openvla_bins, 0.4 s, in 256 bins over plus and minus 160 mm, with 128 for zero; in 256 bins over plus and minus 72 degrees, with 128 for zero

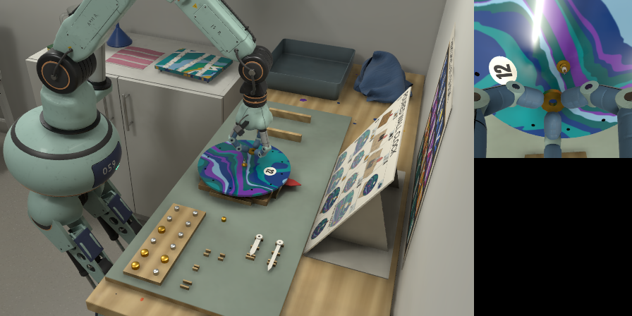R 43 -18 1319, -1 82 58, -55 -48 68, 19, tips 0 -19 133, 16 8 132, -14 8 132. Base. Camera 836, 2 -82 -58

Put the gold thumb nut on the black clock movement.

113 134 118 128 101 109 8 128 128 128 128 128 128 127 128 129 128 128 128
